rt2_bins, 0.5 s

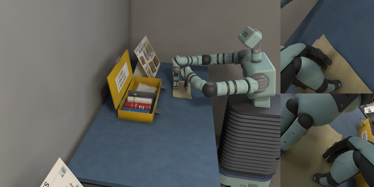R 611 -17 14, 0 0 -100, -1 100 0, 36, tips 12 15 104, 18 63 105, 4 64 105. L 532 -17 13, 0 -1 -100, 0 100 -1, 36, tips 13 -15 104, 18 -63 105, 3 -63 105. Base. Camera 569 1779 946, 15 -86 -49, -98 -19 2

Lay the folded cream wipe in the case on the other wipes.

0 128 128 127 128 128 128 182 128 133 128 128 121 128 128 122 128 128 128 128 128 128 128 175 128 124 128 128 133 127 128 134 128 128 128 128
